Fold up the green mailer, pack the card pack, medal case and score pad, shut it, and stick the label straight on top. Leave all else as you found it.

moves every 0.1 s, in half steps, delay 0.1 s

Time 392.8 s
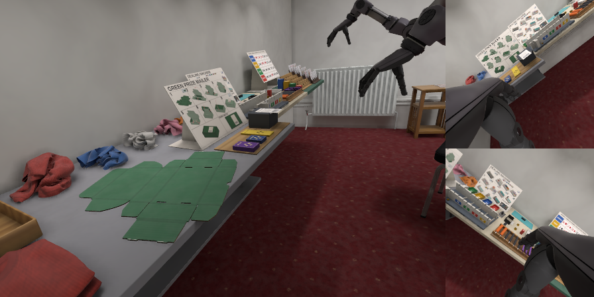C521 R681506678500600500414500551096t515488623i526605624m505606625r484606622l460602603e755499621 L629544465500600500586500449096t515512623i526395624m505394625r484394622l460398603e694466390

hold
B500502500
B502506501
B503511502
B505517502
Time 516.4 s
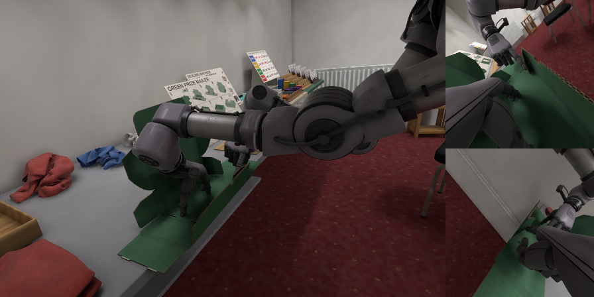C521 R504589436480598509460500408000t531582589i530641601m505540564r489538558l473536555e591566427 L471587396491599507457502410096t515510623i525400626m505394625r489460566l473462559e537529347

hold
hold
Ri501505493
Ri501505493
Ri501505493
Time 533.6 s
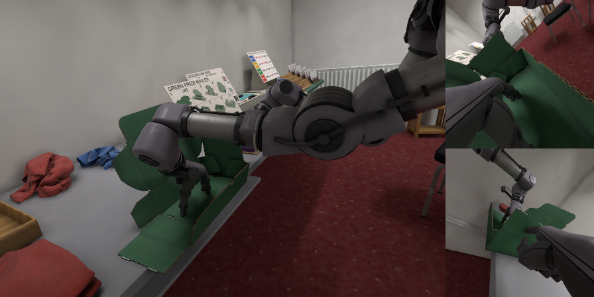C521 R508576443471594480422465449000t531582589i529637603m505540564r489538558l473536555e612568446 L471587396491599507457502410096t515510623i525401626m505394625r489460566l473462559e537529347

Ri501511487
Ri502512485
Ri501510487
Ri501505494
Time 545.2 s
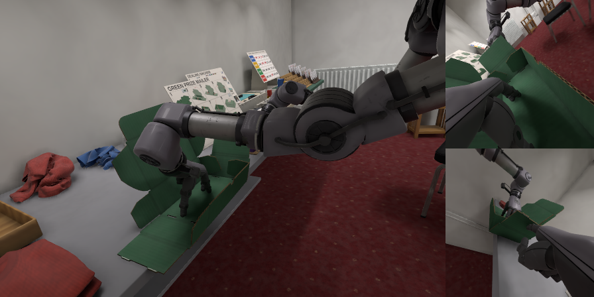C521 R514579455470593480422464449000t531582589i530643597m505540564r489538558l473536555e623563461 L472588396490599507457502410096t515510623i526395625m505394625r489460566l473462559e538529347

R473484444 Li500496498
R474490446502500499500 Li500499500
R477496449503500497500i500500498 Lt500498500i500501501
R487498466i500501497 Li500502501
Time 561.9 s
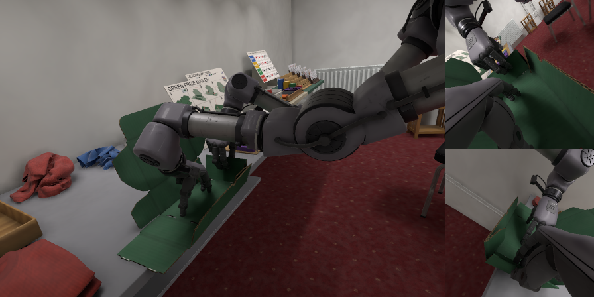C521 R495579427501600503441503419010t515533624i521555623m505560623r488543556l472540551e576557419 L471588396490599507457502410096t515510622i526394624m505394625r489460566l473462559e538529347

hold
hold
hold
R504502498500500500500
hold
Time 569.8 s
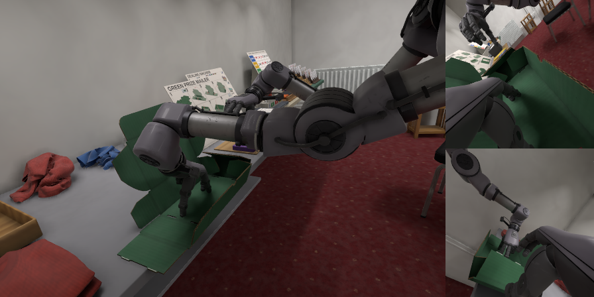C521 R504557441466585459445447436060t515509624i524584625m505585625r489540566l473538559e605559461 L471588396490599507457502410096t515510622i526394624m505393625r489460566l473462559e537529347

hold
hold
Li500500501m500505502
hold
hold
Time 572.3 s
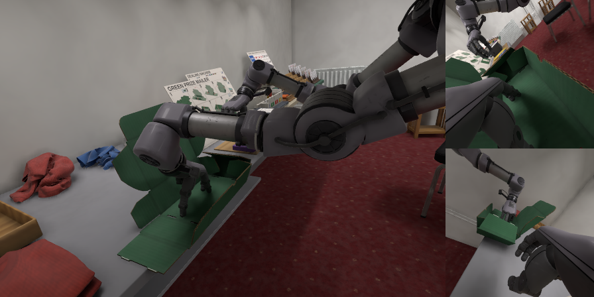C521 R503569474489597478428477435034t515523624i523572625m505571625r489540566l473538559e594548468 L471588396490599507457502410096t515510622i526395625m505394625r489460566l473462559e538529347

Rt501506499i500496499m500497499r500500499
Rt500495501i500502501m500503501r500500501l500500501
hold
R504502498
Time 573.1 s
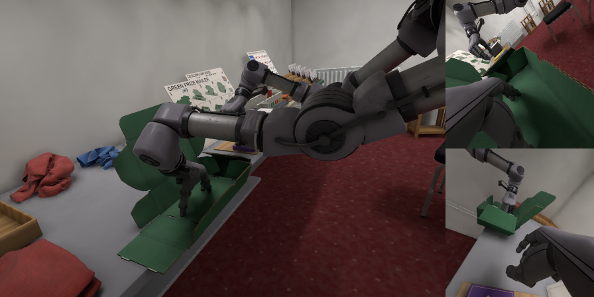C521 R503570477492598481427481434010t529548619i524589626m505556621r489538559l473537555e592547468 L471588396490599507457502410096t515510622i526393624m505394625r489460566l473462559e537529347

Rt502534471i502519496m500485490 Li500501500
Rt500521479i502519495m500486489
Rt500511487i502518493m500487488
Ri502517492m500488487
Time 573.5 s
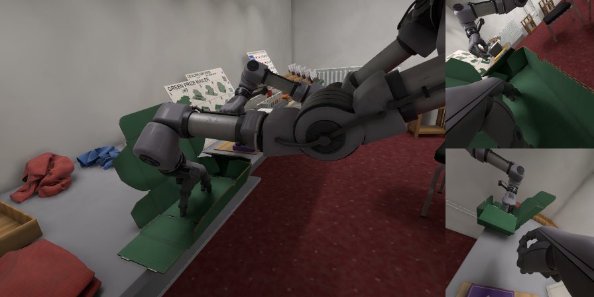C521 R503570477492598481427481434000t531582590i527615619m505537606r489538558l473536554e592547468 L471588396490599507457502410096t515510622i526394624m505394625r489460566l473462559e537529347

Ri502515491m500489486
Ri502514491m500491487
Ri501511491m500495490
Ri501510491m500498492 Lm500504501
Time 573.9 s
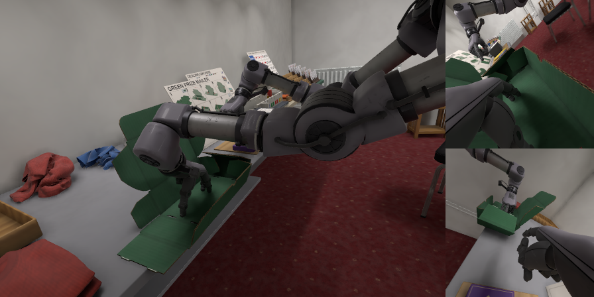C521 R503570477492598481427481434000t531582589i529632609m505526592r489538558l473536554e592547468 L471588396490599507457502410096t515510622i526394624m505394625r489460566l473462559e537529347

Ri501506494m500500494
Ri501506494m500501495
R486518493501500502500i501506494m500502495
R463538486502498505500i501506494m500502495
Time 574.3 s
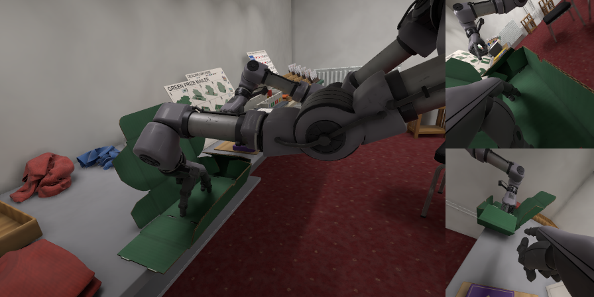C521 R500572476491598481427481434000t531582589i530637604m505527583r489538558l473536554e591547467 L471588396490599507457502410096t515511622i526394624m505394625r489460566l473462559e537529347

R449552479503494507500i501506494m500502495
R447554480505494506500i501505493m500502495
R449554479505496506500i501504495m500502495
R450554476505496506500i501504495m500502495
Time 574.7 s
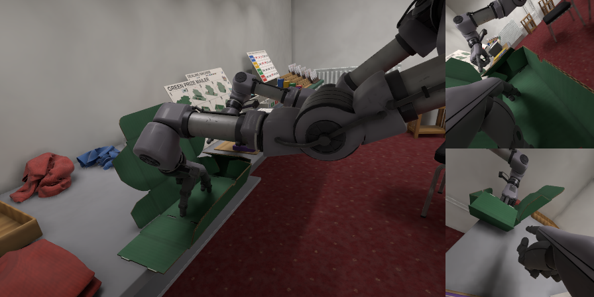C521 R490582473487598483431479431000t531582589i530642599m505530577r489538558l473536554e580546459 L471588396490599507457502410096t515510622i526394624m505393625r489460566l473462559e538529347

R460554465506496508500m500503495
R475552450506496508500m500503495
R485538437505498506500i500501499m500503496
R482520431502498505500m500503496
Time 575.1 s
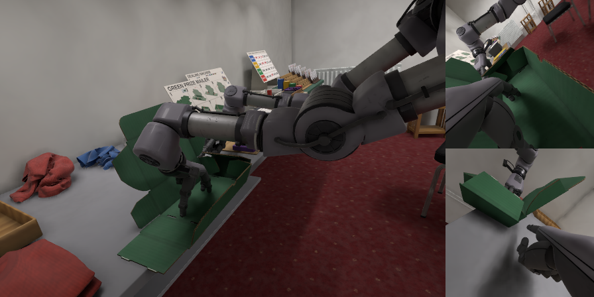C521 R482592461483597486434478428000t531582589i530645596m505534570r489538558l473536554e576547451 L471588396490599507457502410096t515510622i526394624m505393625r489460566l473462559e537529347

R489504446m500504496
R503496472501500502500m500504496 Lm500505502
R515492489m500504496
R518492492i500503495
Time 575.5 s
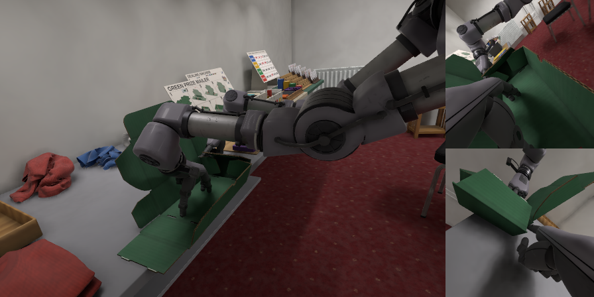C521 R482591456481597487434477428000t531582589i530645596m505539565r489538558l473536554e577551446 L471588396490599507457502410096t515510622i526394624m505393625r489460566l473462559e537529347

R518494492i501505493
R518496492i501505493
R516496493i501505493
R516498493i501504493
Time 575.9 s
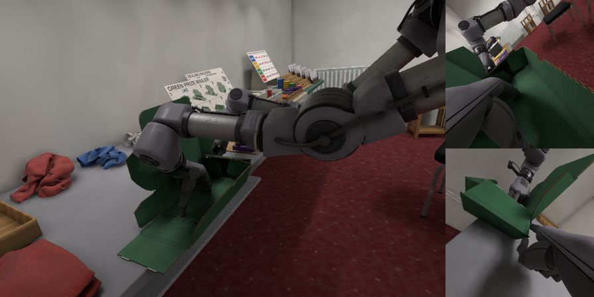C521 R485590455482597487434478428000t531582589i531647592m505540564r489538558l473536554e580554446 L472588396490599507456502410096t515510622i526394624m505394625r489460566l473462559e537529347

R514496492
R511496491i500502496
R507498492t500500499i500497503
Rt500499498i499493508 Lt502497501
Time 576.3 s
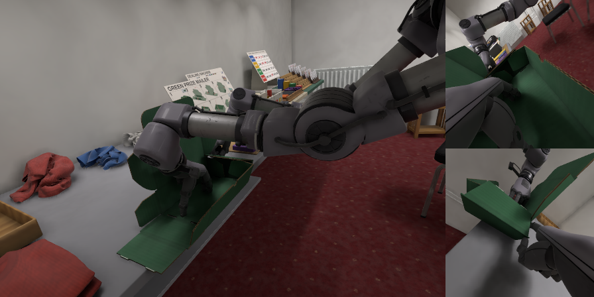C521 R486589454482597487433478429000t531582590i531645594m505540564r489538558l473536554e582555446 L472588396490599507456502410096t515511622i526394624m505394625r489460566l473462559e537529347

R500500496t500497500i499491511
R497502499t501496501
R493506503t500497500i499495507 Lm500505501
R488506508t500501496i500499501
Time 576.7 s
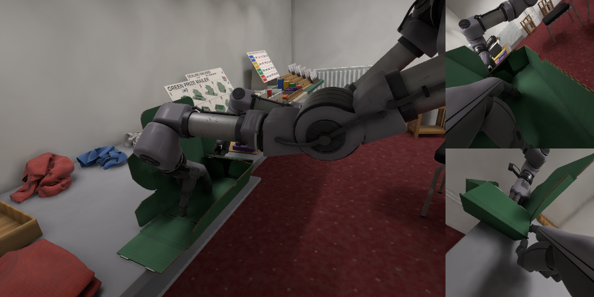C521 R485590454481597486434477428000t531578590i530638603m505540564r489538558l473536554e581554446 L472588396490599507456502410096t515511622i526394624m505394625r489460566l473462559e537529347

R489504505t500504498i501504496 Lt503498501
R496502502i501506493
Rt500503501i501506493
Ri501504495
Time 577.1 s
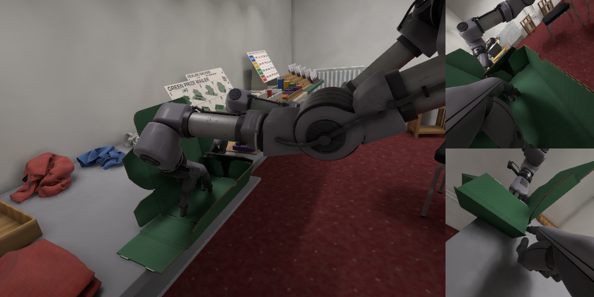C521 R483590455481597486434477428000t531582589i530642598m505540564r489538558l473536554e579552446 L472588396490599507456502410096t515511623i526394624m505394625r489460566l473462559e537529347

Ri500503496
hold
Lt503497501
Ri500503496 Lm500504502
hold
hold
Lt503498500
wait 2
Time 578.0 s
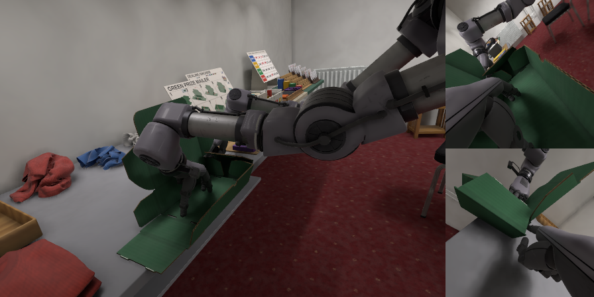C521 R483590455481597486434477428000t531582589i530644597m505540564r489538558l473536554e579552446 L472588396490599507456502410096t515510623i526394624m505393625r489460566l473462559e537529347

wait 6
Lm500505501
hold
hold
Lt504498501
Lm500506502
hold
Ri500501498
hold
hold
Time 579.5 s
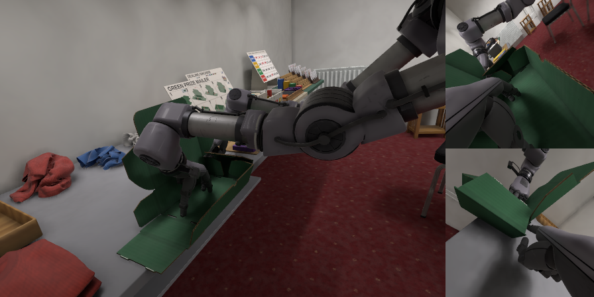C521 R483590455481597486434477428000t531582589i530643597m505540564r489538558l473536554e579552446 L472588396490599507456502410096t515511623i526394624m505394625r489460566l473462559e537529347

hold
Ri500503496
hold
Lm500505501
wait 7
R526480530499504494500 Lm500505502
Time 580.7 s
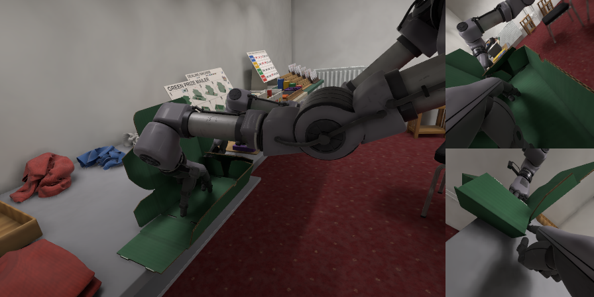C521 R483590455481597486434477428000t531582589i530644597m505540564r489538558l473536554e579552446 L472588396490599507456502410096t515511623i526394624m505394625r489460566l473462559e537529347

R550460559501510488500
R571452567500512489500
R585456552498514495500
R592462533497514499500
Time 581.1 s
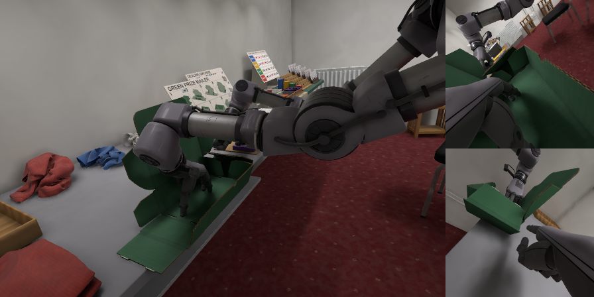C521 R494582466486598488428481433000t531582589i530644597m505540564r489538558l473536554e591554457 L472588396490599507456502410096t516510623i526394624m505394625r489460566l473462559e537529347

R594470515496514502500
R595490482495516504500
R593514449494516505500
R594524431493518508500
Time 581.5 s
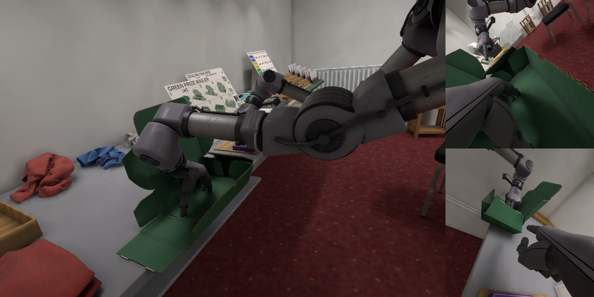C521 R513577467482598488422479442000t531582589i530644596m505540564r489538558l473536554e617559466 L472588396490599507456502410096t516511623i526394624m505394625r489460566l473462559e537529347

R592526430491518509500
R580528429492516510500
R567534424492514512500 Lt503498501
R553544413490514513500
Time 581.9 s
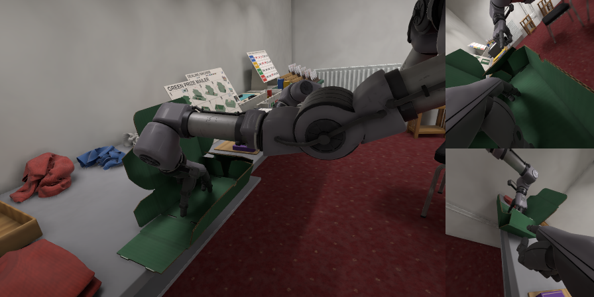C521 R530582452474596486417470453000t531582589i530644596m505540564r489538558l473536554e643562461 L472588396490599507456502410096t516511623i526394624m505394625r489460566l473462559e537529347

R540550408491512515500i500501498
R524552406491512515500
R508550411492512512500 Lt503497500m500504501
R479548415495510509500
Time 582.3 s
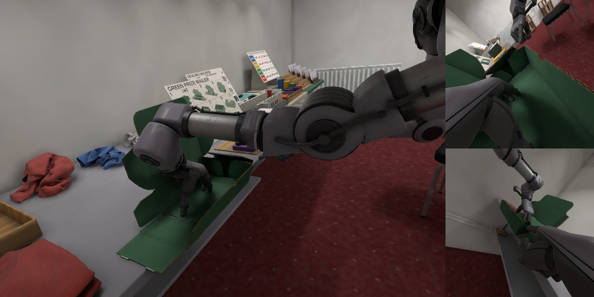C521 R536592433463591483417459463000t531582589i530643598m505540564r489538558l473536554e652572430 L472588396490599507456502410096t515511623i526394624m505394625r489460566l473462559e537529347

R459542422497506508500i500503496
R460518454 Lt503497501
R478498490500502500500
R489488509
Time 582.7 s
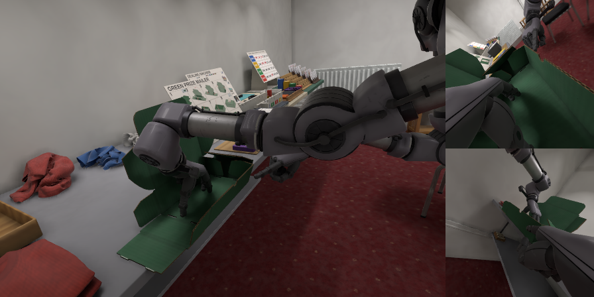C521 R529598420458589483417454468000t531582589i530643597m505540564r489538558l473536554e643574410 L472588396490599506456501410096t515510623i526394624m505393625r489460566l473462559e537529347

R489488509500500500500 Lt503497501i500502501m500505502
R486492508
R486494508i501505493
R490494507 Li500501500
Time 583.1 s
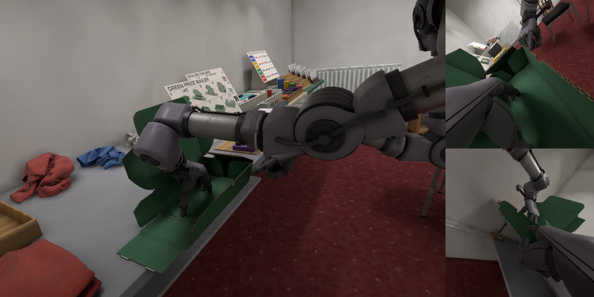C521 R525596423458589483417454468000t531582589i530644596m505540564r489538558l473536554e640575412 L472588396490599507456502410096t515511623i526395624m505394625r489460566l473462559e537529347

R494496505i501505493
R495498504i501505493
R495500504i501504493
Ri500503494
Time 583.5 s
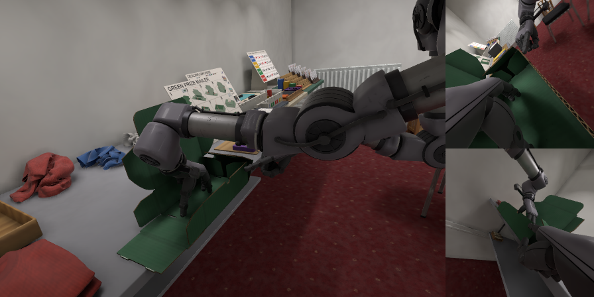C521 R524595424458589483417454468000t531582589i531649589m505540564r489538558l473536554e638575414 L472588396490599507456502410096t515510623i526395624m505393625r489460566l473462559e537529347

hold
R507502497i500502496 Li500502500
R514504492 Li500503501
R519506489i500499501 Li500504501
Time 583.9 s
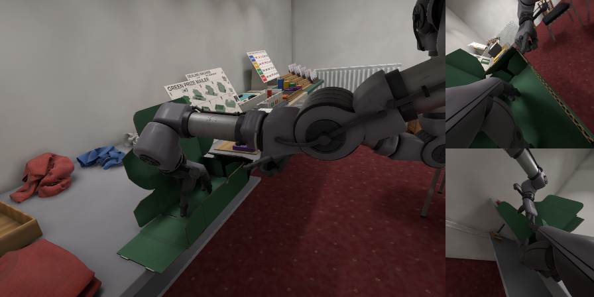C521 R524595424458589483417454468000t531582589i531649589m505540564r489538558l473536554e639575413 L472588396490599507456502410096t515510623i526396624m505393625r489460566l473462559e537529347

R521506488i500498504 Li500505502
R521510488i500498503 Li499506502
R519512489i500498502 Li499506502
Ri500496504 Li499507502
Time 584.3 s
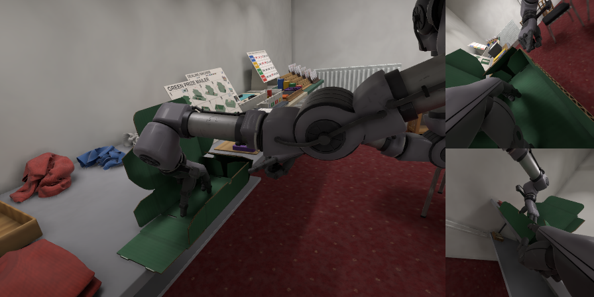C521 R528597422458589483417454468000t531582589i531647593m505540564r489538558l473536554e643574410 L472588396490599507456502410096t515511623i526398625m505394625r489460566l473462559e537529347

hold
hold
R504502498
hold
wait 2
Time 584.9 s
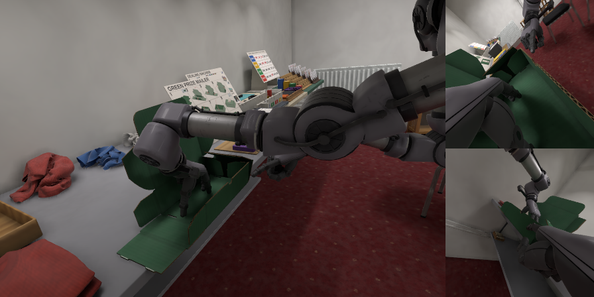C521 R528597421458589483417454468000t531582589i530643597m505540564r489538558l473536554e643574410 L472588396491599507456502410096t515511623i525399626m505394626r489460566l473462559e537529347

Li499505501
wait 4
Li499506501
Lm500503501
Li499507502
Li499509503
hold
Li499507501
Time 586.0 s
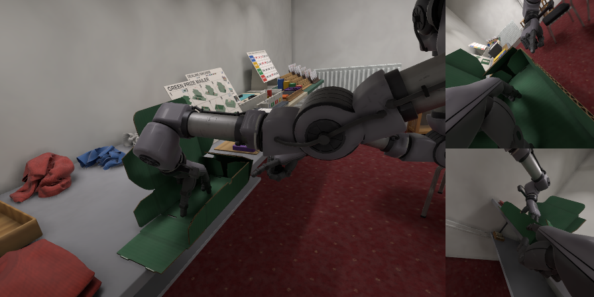C521 R528597421458589483417454468000t531582589i530643597m505540564r489538558l473536554e643574410 L472588396491599507456502410096t515511623i525400626m505394626r489460566l473462559e537529347

Lm500503500
Li500505501
Rt494468527i496467524m500502532r500501506l500501505
Rt487439534i494444528m500542561 Li499507502
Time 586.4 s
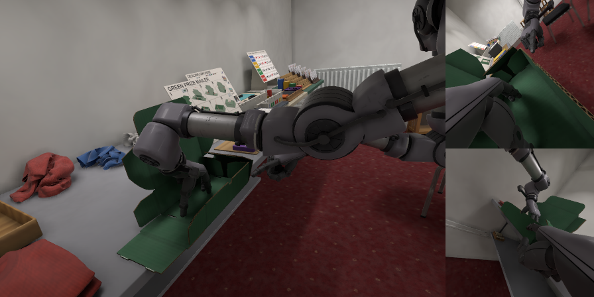C521 R528597421458589483417454468000t531578595i529637603m505537570r489538560l473537555e643574410 L472588396491599507456502410096t515510623i525399626m505395625r489460566l473462559e537529347

Rt488440529i495454522m500546555 Li499506502m500501501
Rt489452512i498478506m500544526r500502503
Rt494473503i500497501m500518504 Li499506501
Rt496479500i500504500m500515500 Li500505501
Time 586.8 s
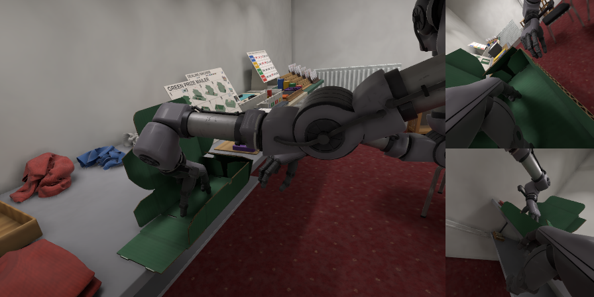C521 R528597421458589483417454468061t517512625i525592625m505585625r489540565l473537559e643574410 L472588396491599507456502410096t515510623i525399626m505395625r489460566l473462559e537529347

Rt498484500i500504501m500514501 Li500504500
Rt499485499i501506501m500514500 Lm499500500
Rt500489499i501507500m500512500
Ri501507499m500503500
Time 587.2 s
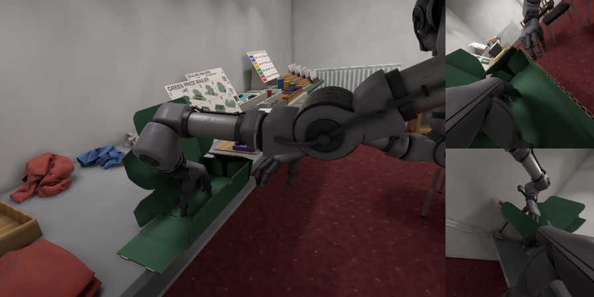C521 R528597421458589483417454468093t515492624i525599626m505602626r489540566l473537559e643574410 L472588396490599507456502410096t515510623i526398625m505394625r489460566l473462559e537529347

R513490505t500506501i499495500m500494500 Li499506502
R527472516t500512501i499489500m500489500 Lt503498500i499508502
R533462525498498501500t500513500i499488500m500489499 Li499509502
R526460528497494503500t500509500i499490500m500490500 Li499510502
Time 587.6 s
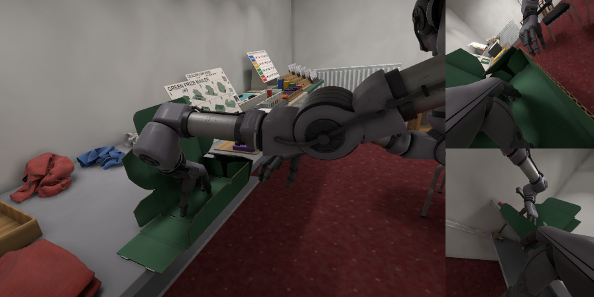C521 R532592424457589483417454468075t515502625i525591625m505593625r489540566l473537559e647574416 L472588396491599507456502410096t515510623i526398625m505394625r489460566l473462559e537529347

R508464523494490507500t500508500i499491500m500490500 Lt503497501
R488468518490484513500t500509500i499490500m500489500 Li499510502m499500500
R478470514489482514500t500509500i500496500m500495500
R476472515489480514500t500502500i500496500m500495500 Lm499499500
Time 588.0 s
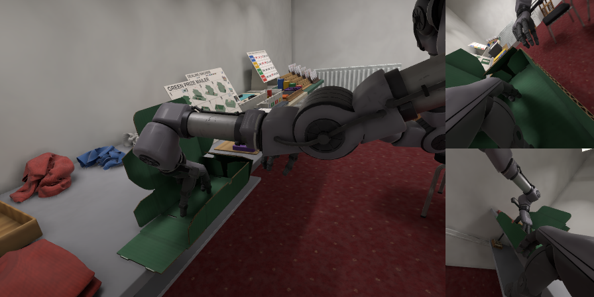C521 R529584429453583472426445462053t515513625i524581626m505581625r489540566l473537559e648571436 L472588396491599507456502410096t515511623i525399625m505395625r489460566l473462559e537529347

R475472513488480516500t500503500
R476472515488480516500
R476470515489482514500t501514498i499493499m500494498r500500498l500500498 Lm500499500
R474470516489482514500t500501500i500499500m500499500r500500501l500500501
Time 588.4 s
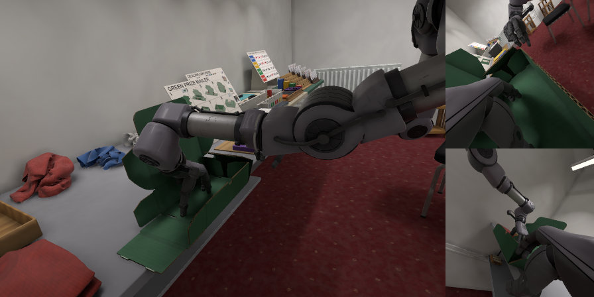C521 R524578431449576460437435457045t515517625i523577625m505578625r489540565l473537559e643566452 L472588396491599507456502410096t515511623i525399625m505394625r489460566l473462559e537529347

R474472516487480515500i500501500m500501500r500500501l500500501
R474470516488480516500r500500501l500500501
R473470514489480516500
R475472513489480514500
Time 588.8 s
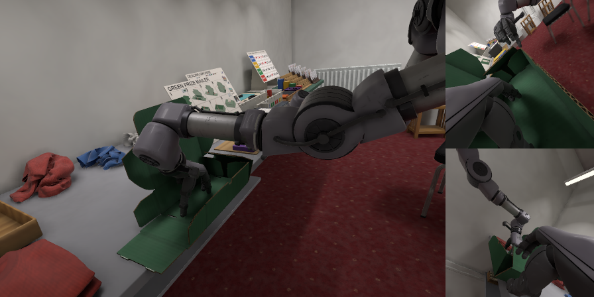C521 R517571434448565445453424455048t515515625i523578625m505578625r489540566l473537560e633562462 L472588396491599507456502410096t515511623i525399625m505394625r489460566l473462559e537529347

R475474513489482514500
R473478512489484514500
R471496509493488508500
R469516505497494503500
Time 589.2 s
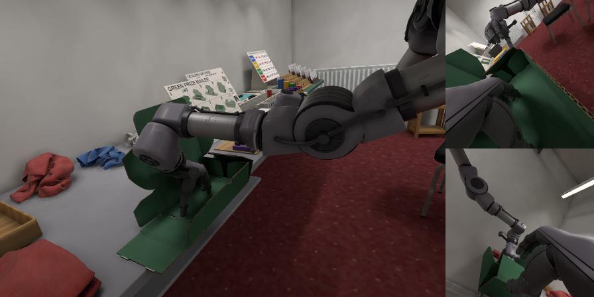C521 R511567437449557436464418455048t515515625i523578625m505579625r489540566l473537560e622561463 L472588396491599507456502410096t515510623i525399625m505393625r489460566l473462559e537529347

R468532501
R467536499
R472532491
R479524479
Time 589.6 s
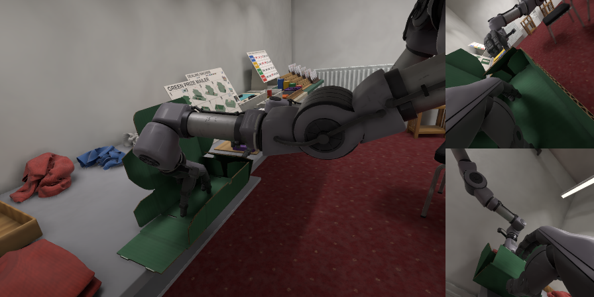C521 R504574436449557436464418455048t515515625i523578625m505579625r489540566l473537560e613563458 L472588396491599507456502410096t515510623i525399625m505393625r489460566l473462559e537529347

R485514472501500497500 Lt503497501
R489498476505500496500
R490490478511500491500
R490488478519500485500
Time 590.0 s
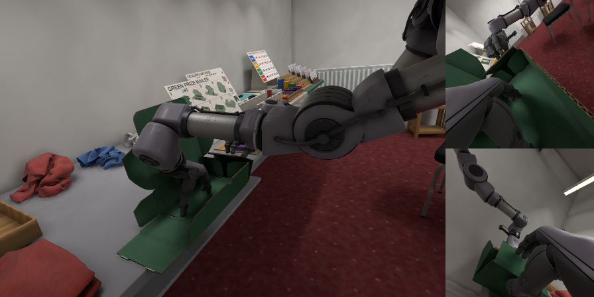C521 R501574431451561438462421452048t515515625i523578625m505579625r489540566l473537560e609565453 L472588396491599507456502410096t515511623i525399625m505393625r489460566l473462559e537529347

R489488474522500481500
R489490474524500480500 Lt503497500i499509502
R489494476522500481500t500501499
R489494474523500483500 Lt503497501
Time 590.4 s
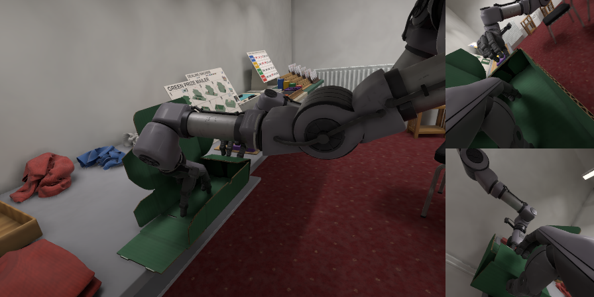C521 R498572427461576449452436440049t515514625i523578625m505579625r489540566l473537560e603566446 L472588396491599507456502410096t515510622i525399625m505393625r489460566l473462559e537529347

R487494475523500483500 Lt503498501
R489498476521500484500
R493500484516500486500
R497500488509500491500t501503500
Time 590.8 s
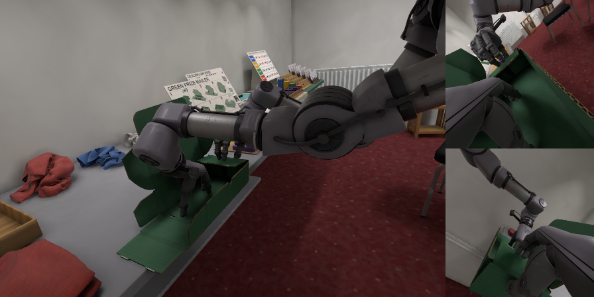C521 R496572423470587461446451432050t515514624i523578625m505579625r489540566l473537560e595566437 L472588396491599507456502410096t515511623i525400626m505393625r489460566l473462559e537529347

R501502493505500496500
R502502495t501504500
Lt503497501
hold
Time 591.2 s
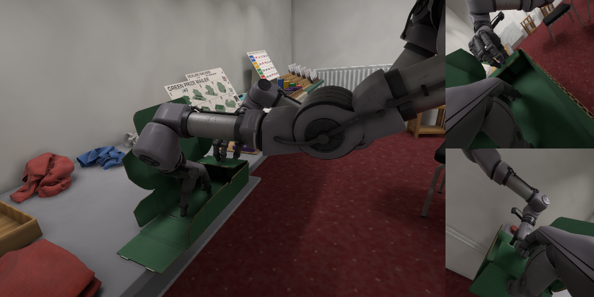C521 R495572423471588463445453431049t515515624i523578625m505579625r489540566l473537560e594566435 L472588396491599507456502410096t515511623i525400626m505393625r489460566l473462559e537529347

hold
Rt501504500
hold
hold
hold
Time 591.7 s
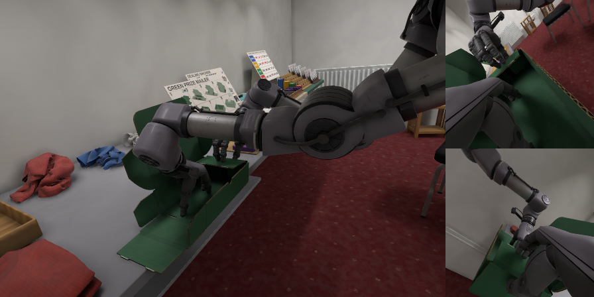C521 R495572423471588463445453431048t515516624i523578625m505579625r489540566l473537560e594566435 L472588396491599507456502410096t515511623i525400626m505393625r489460566l473462559e537529347

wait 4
Rt500503500
Rt500502501
hold
hold
R504502498
hold
Rt501502499
hold
R504502498502500499500t500502499i500498500m500498500
R507500506509500491500t500501500i499495500m500495500
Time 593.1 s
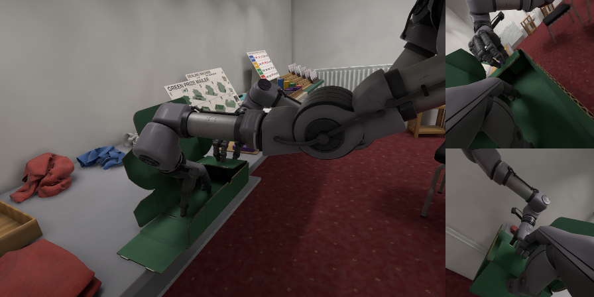C521 R495572423471588463445453431047t515516624i523578625m505578625r489540566l473537560e594566435 L472588396491599507456502410096t515511623i525400626m505393625r489460566l473462559e537529347

R507498510516500486500i499491500m500492500 Lt503498500
R502504504516500486500i499490500m500490500
R499514494515500489500t500502500i500499500m500499500
R500522491513500490500t501521496i499491498m500493498r500500498l500500499
